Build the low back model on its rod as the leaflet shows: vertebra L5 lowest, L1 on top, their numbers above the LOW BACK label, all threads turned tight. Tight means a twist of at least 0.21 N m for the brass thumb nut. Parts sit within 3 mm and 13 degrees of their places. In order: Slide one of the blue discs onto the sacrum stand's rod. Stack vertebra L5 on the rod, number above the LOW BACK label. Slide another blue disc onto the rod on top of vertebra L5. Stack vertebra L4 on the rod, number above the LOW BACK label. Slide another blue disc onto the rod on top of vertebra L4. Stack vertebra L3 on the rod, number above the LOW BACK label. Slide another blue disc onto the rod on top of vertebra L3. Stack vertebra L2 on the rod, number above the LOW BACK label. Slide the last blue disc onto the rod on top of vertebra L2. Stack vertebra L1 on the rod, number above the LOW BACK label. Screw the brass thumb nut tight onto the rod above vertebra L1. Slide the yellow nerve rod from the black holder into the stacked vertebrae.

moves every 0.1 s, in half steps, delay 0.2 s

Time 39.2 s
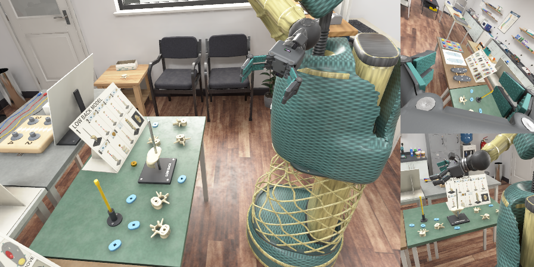C537 R533578396437529428422473557112e538529549

hold
B499500503
B497500512
B494500525
B491500537
R503500497 B489500547
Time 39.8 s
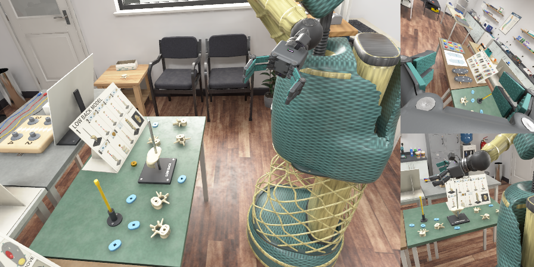C537 R537578394439529426421473555112e537529548

B486499556
B484499564
B483499569
R501500498 B481499573
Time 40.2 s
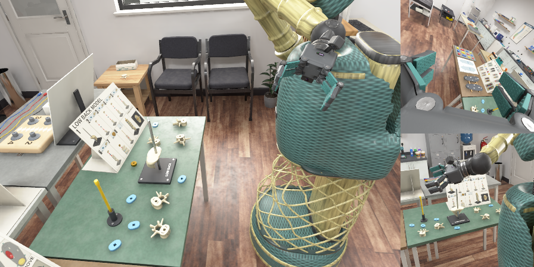C537 R557578381452529418413473542112e534529535

B481499575
B481499576
B482499573
B483499569
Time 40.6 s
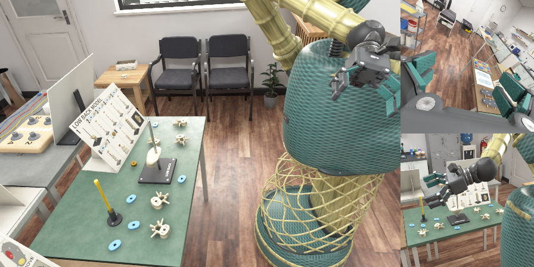C537 R590578369471529409406473521112e533529514

B484499562
B486499554
R499500502 B489499544
B491499534
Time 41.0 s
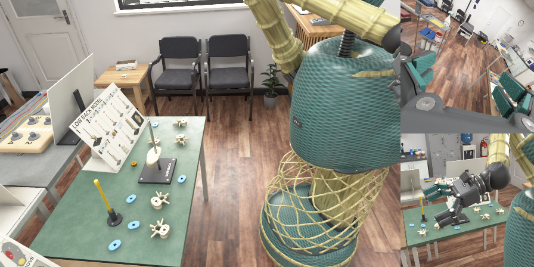C537 R622578364490530405404473502112e537529494

B494500522
B498500510
R496500500
hold
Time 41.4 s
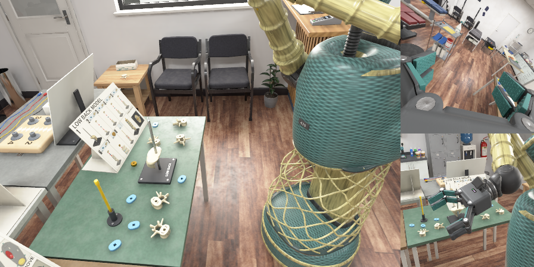C537 R636578365499529404404473493112e540529485

hold
hold
hold
hold
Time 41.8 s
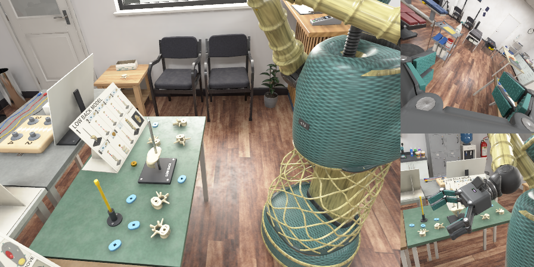C537 R636578365499529404404473493112e540529485

R468516500501508498473
R434532500503518499500
R413542498503522497500
R406546500504526495500
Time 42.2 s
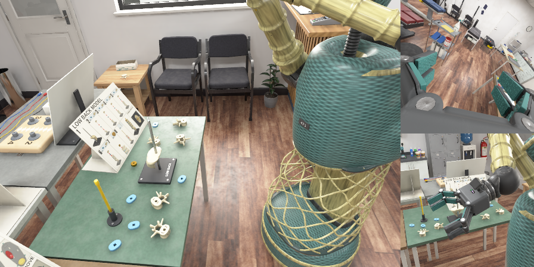C537 R631581365495530405404474497102e539529485

R401550500503528497500
R399548500503528497500
R399548500503528497500
R399550500503528497500
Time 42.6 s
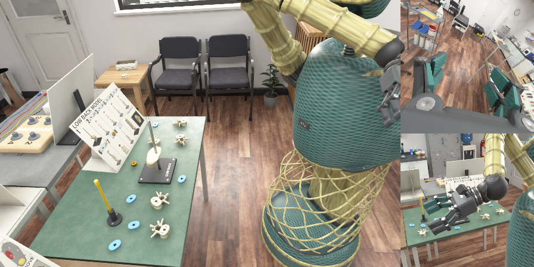C537 R610591365478532408404477515085e533532488

R401550500504528495500
R401548500502528494500
R399548500501528496500
R399548500503528497500
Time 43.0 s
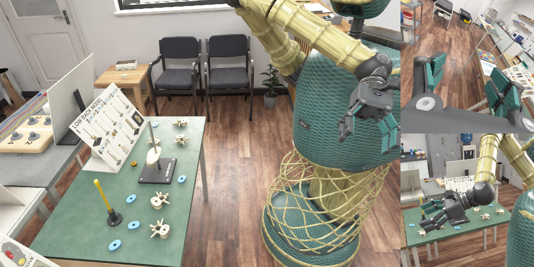C537 R587602365461536415408480533085e527536489

R402548499501530496500
R401548500501530496500
R401548500502528494500
R399548502502528494500
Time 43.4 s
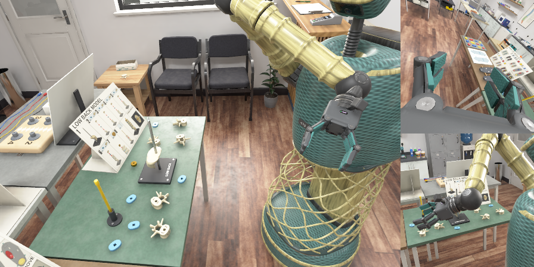C537 R565613365446538425416482552085e522540488

R399546502501528496500
R401548500500528496500
R401546500500528496500
R401546500500528496500e481526488
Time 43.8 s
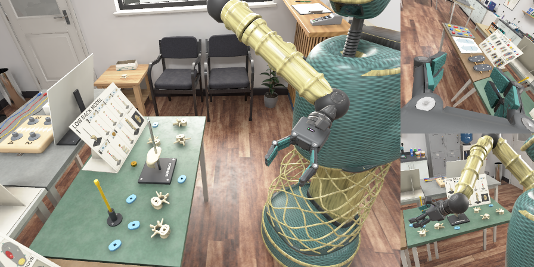C537 R543624366433541438428485568085e515547487

R401546500500528496500
R401546500500528496500
R399546500500528496500
R401546500500528496500
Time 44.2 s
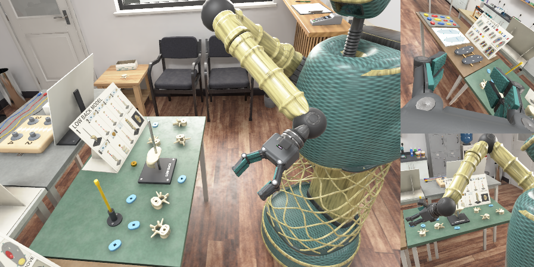C537 R521634366423544453443488581085e510553485

R401546500500528496500
R401544500500528496500
R400544502497528497500
R401544500497528497500
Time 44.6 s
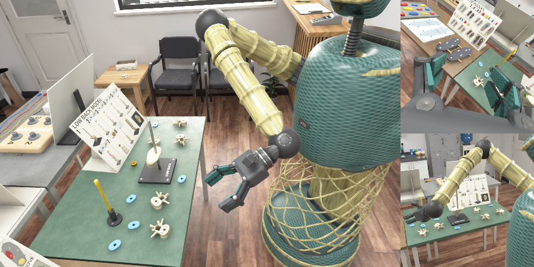C537 R501643366417546468459490591085e504562483

R401546500498528495500
R401544500497528497500
R401544500497528497500
R402544499497528497500
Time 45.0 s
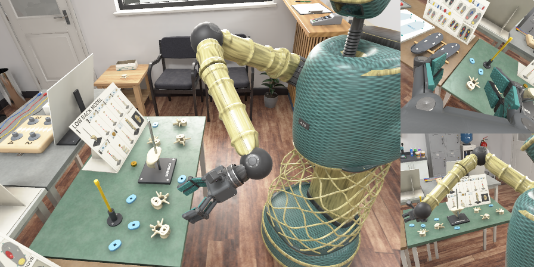C537 R476654367414549488482493598085e499573480

R401544500497528497500
R401544500497526497500
R399542500496526499500
R402542499496528499500
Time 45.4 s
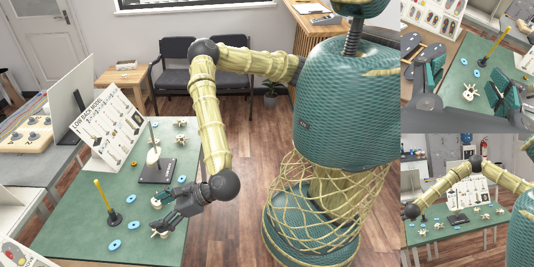C537 R454664367415552505503495600085e496585475

R404542499494528498500
R401544500494526498500
R401544500496526499500
R404544499496526499500
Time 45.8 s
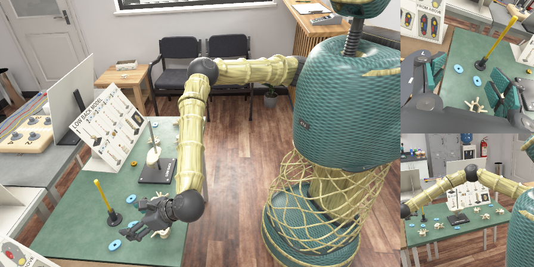C537 R434673367418554520522497597085e494599468

R423550500496518499500
R444550506497510501500
R467530507
hold
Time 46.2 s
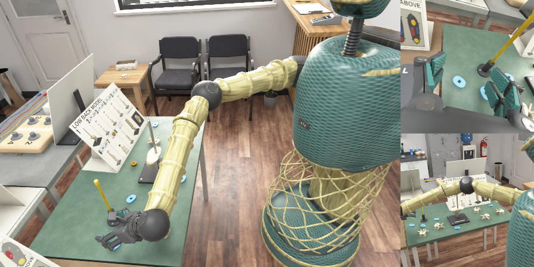C537 R413685368425557534541499591085e496617458

hold
hold
hold
hold
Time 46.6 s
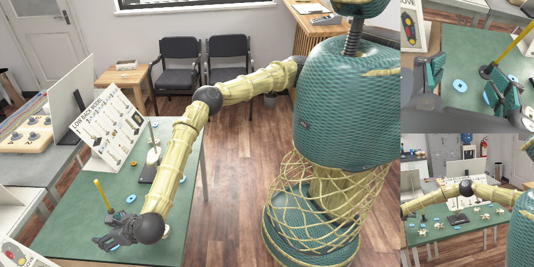C537 R410687369425556535542500591085e497621456

hold
R501498496
hold
hold
hold
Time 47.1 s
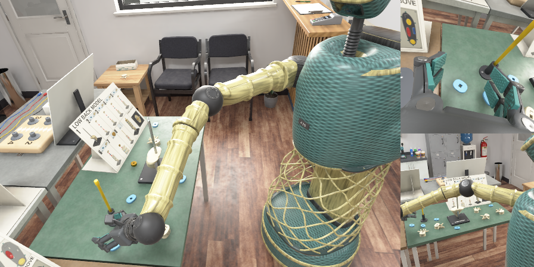C537 R410687369425556535541500591085e497621456

R499520504500500500477
R497542507
R495554507
R493552506
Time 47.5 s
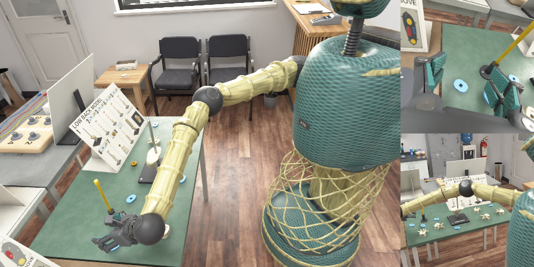C537 R410689369425556535541500591079e497622456

R493550506
R490542505
R489536506
R490526505
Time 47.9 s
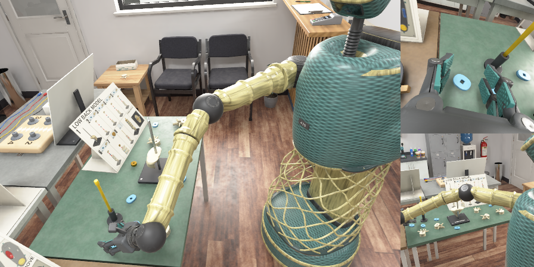C537 R409701370425556535542500591062e497630455

R495514502
hold
hold
R500498500500500500474
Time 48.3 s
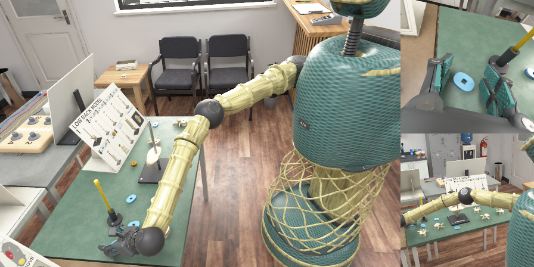C537 R407707371425556535542500591062e497634454

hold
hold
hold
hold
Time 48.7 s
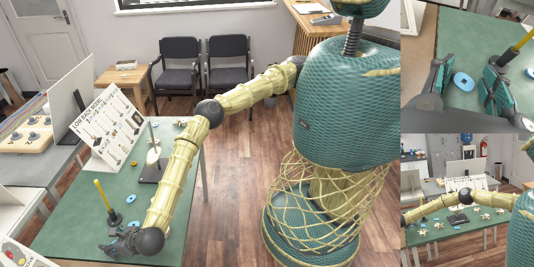C537 R406707371425556535542500591046e497634454

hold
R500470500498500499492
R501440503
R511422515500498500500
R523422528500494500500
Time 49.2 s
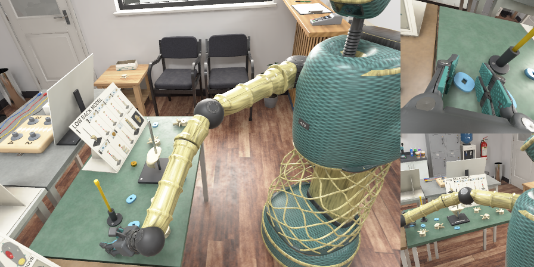C537 R406705371425556534541500591044e497633455

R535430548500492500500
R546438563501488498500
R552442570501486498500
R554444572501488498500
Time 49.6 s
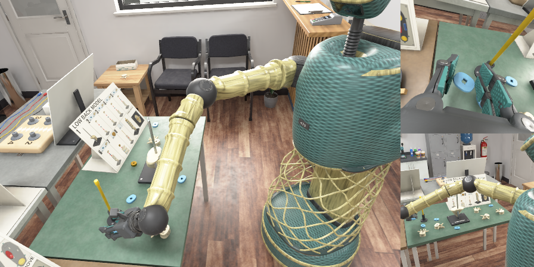C537 R411688377423555530537501593044e491615467

R554446572501488498500
R554446572501488498500
R551444573501486498500
R548444574501486498500
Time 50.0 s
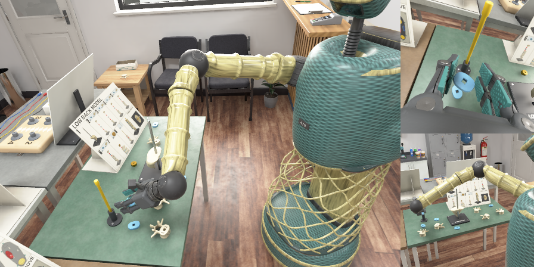C537 R423676392419555521526501597044e485596490

R547444574501486498500
R546446576501486498500
R543444577503486499500
R541444578503484499500
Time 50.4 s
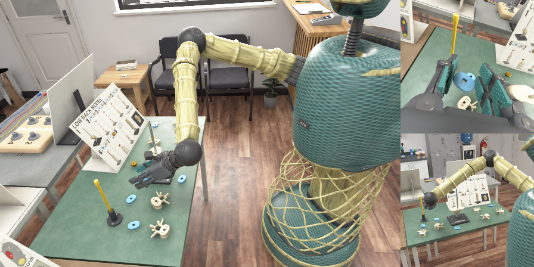C537 R435663408418556511514501599044e485581512

R538444579501484498500
R535446582500484500500
R530446582500482500500
R526444583501482498500
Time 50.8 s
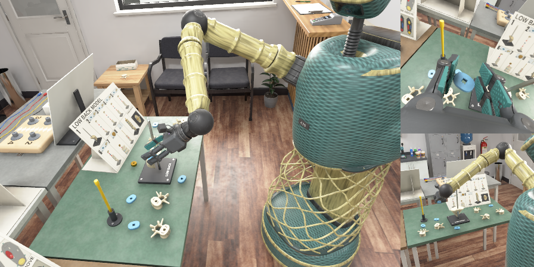C537 R444651426417556501502500600044e488571535

R521444585501482498500
R516446587500482500500
R508448589500482500500
R501452586501480498500
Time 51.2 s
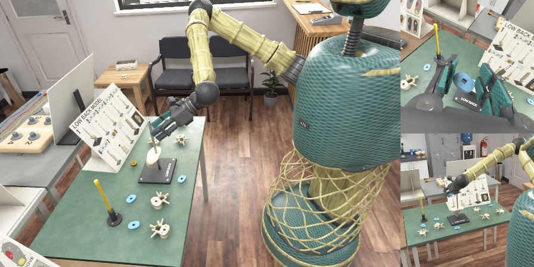C537 R450638444418556490488500599044e496566564

R491464574501482498500
R485480556500488500500
R489494528500494500500
R495500507
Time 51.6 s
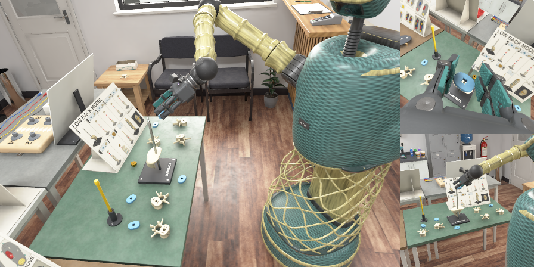C537 R451628463420556478474500596044e506571592

hold
R501498498
hold
hold
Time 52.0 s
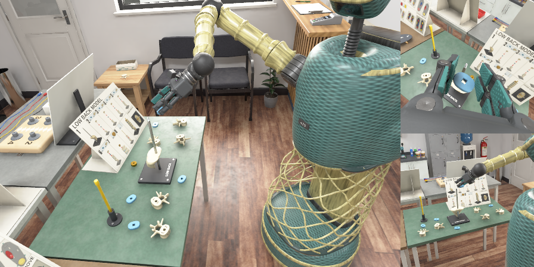C537 R449627466421556476471500596044e508573598

R476502491
R451504483500498500500
R436510477
R435512479499498502500
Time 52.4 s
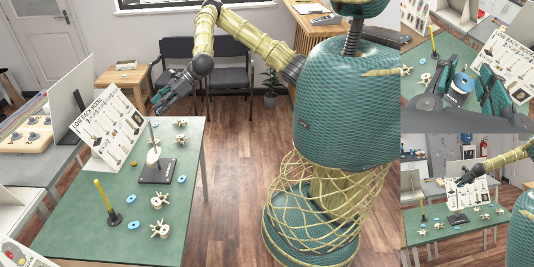C537 R449627466421556476471500596044e508573597

R458514486499498502500
R485518494
R498516499
R500520500
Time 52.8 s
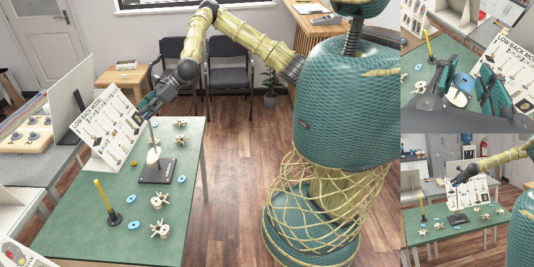C537 R435630462421556475470500595044e504575592

R502520501
hold
hold
R502496501
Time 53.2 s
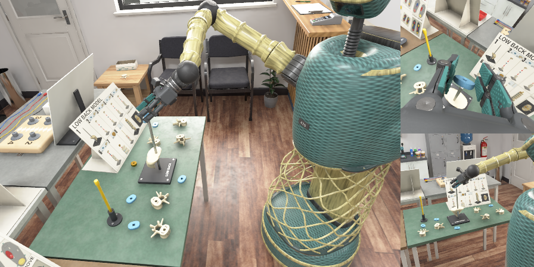C537 R434632462421555474469500595043e503576592

R506486500
R523480507
R542482514
R556488517
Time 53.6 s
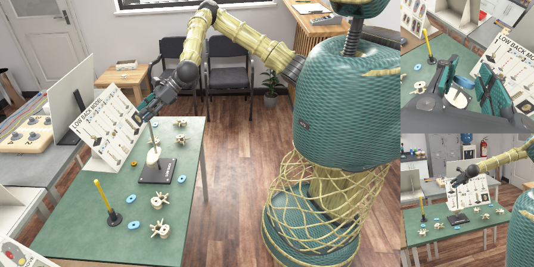C537 R434632462421556474469500595043e504575592

R556494517
R535500509
hold
hold
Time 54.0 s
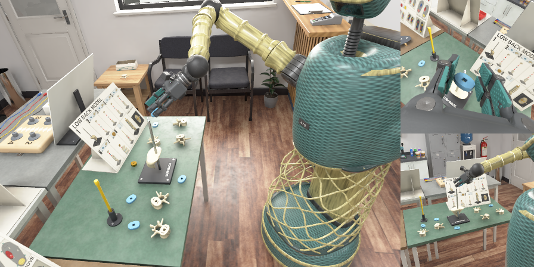C537 R445628465421555474469500595043e507574597

hold
R479500492
R456502485500502500500
R445508481
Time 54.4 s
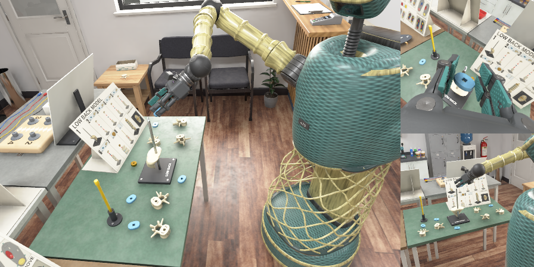C537 R446629466421556475469500595043e508574598

R448510484500502500500
R469514490
R491516496
R502514501
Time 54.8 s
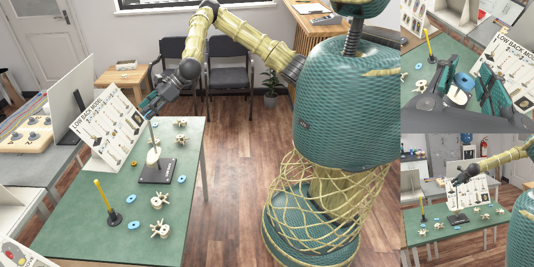C537 R436630462421556476471500596043e504574592

R502516501
hold
hold
R500506500502500501504
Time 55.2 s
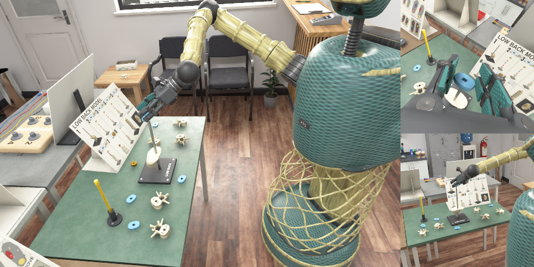C537 R434632462420555475471501596043e503575591

hold
hold
hold
R499496502
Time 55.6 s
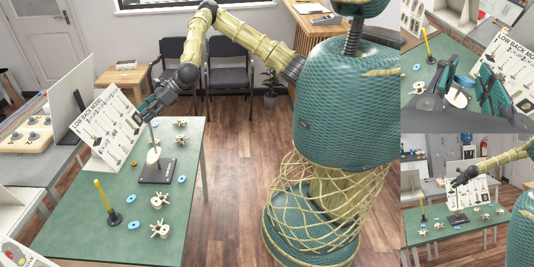C537 R434633462420555476471500596042e503575591

R504486501
R523480507
R542480512
R556488517
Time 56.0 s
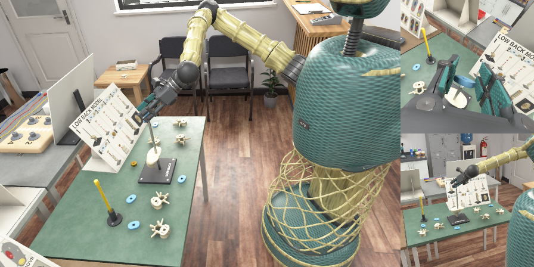C537 R434632462421556476471500596042e503574591

R556496517501500498504
R533500509
R510500502
hold
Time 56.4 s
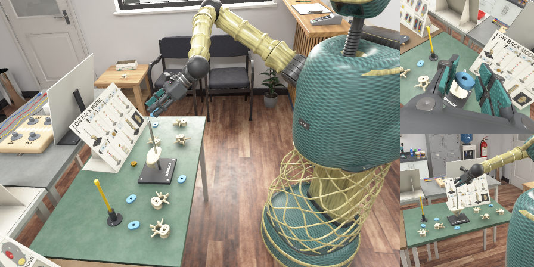C537 R445629465420556476471500596041e507573596

hold
hold
hold
R496498499497494507500
R491496496494488515500
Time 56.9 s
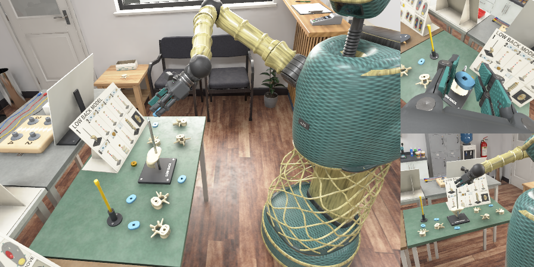C537 R446629466421556476471500596041e507573597

R486494497490482520500
R484492496489480522500
R484492496489478524500
R482492495489478524500
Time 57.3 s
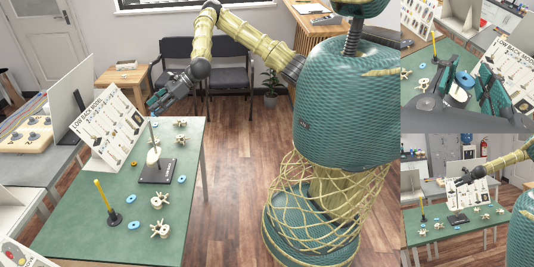C537 R444628465418548468463500593041e508578601

R482492495487478523500
R484490496486478520500
R488492498486480518500
R490494498490484515500
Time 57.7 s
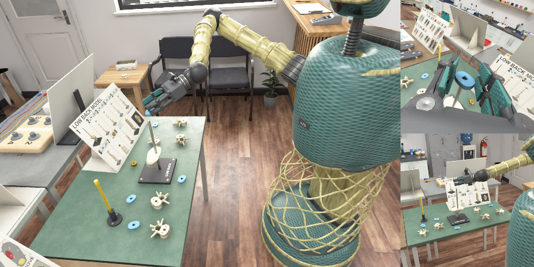C537 R440627464418530451449500586041e509588609

R494496498494490510500
R498496499
hold
hold
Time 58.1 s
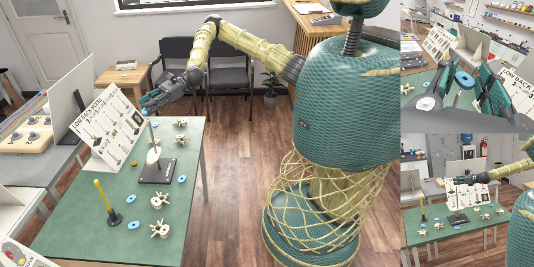C537 R438625464422518440439500579041e509597614

R501520498
R503538499
R503534499
R502522501
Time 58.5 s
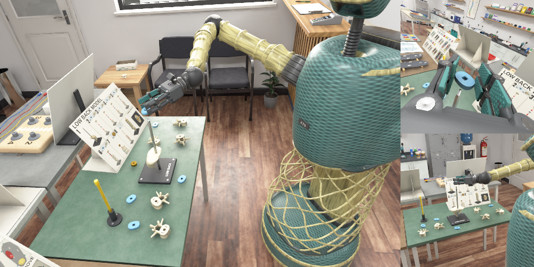C537 R438627464422518440439500579041e509598615

R502514501
R501510498
R501506498
hold
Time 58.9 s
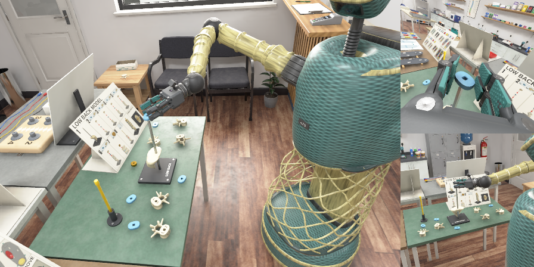C537 R438633464422517440439500579041e508601615

hold
R501522498
R501550498
R498580499
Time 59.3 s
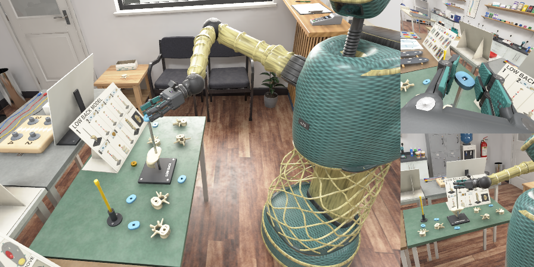C537 R438634464422517440439500579041e508601614

R500600500
R500608500
R500610500
R502610501
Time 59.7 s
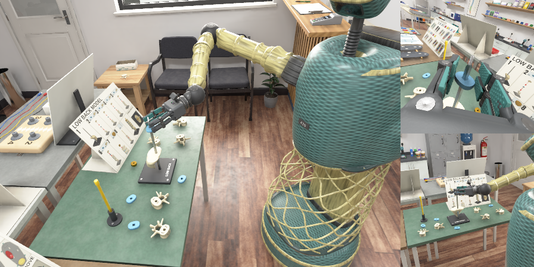C537 R438650464422517440439500579041e504609613

R502604501
R500582500
R500552500
R500526500
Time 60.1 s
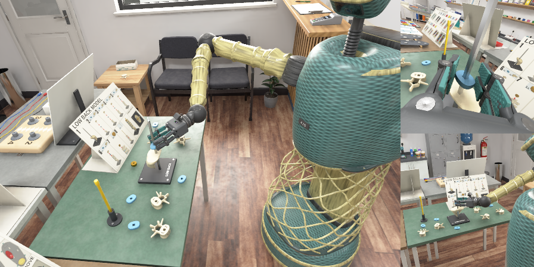C537 R438673464422517440439500579040e500620610

R500514500501502498500
hold
hold
R500500500500500500500
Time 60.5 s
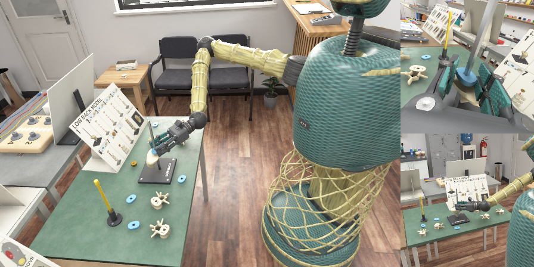C537 R438679464422516440439500579040e499623608

hold
hold
hold
R500500500500500500500
hold
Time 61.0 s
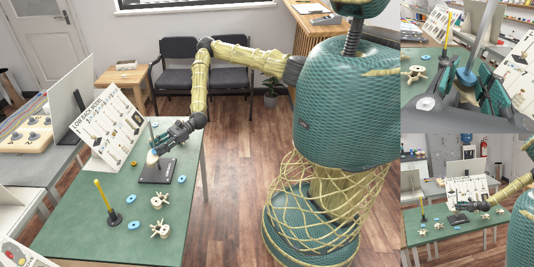C537 R438679464422516440439500579040e499624609

hold
hold
R500500500500500500517
hold
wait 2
